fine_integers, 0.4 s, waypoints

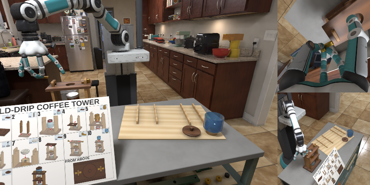R 602 -425 317, -1 0 -100, 100 -1 -1, 8, tips 0 -12 145, 90 -29 145, 7 10 146, -7 10 146, -89 -29 145. Base. Camera 1380 -133 502, -91 19 -37, 21 98 -2
60223,-42520,31701,-22251,-22045,164,812,0,-1156,14545,8952,-2855,14510,742,1016,14559,-693,984,14557,-8864,-2898,14542,0,0,0

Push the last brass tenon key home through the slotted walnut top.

60271,-42684,29584,-22223,-22149,206,0,0,444,13545,8852,-2855,14510,443,-384,13760,-393,-315,13857,-8926,-2934,14493,-1,3,0
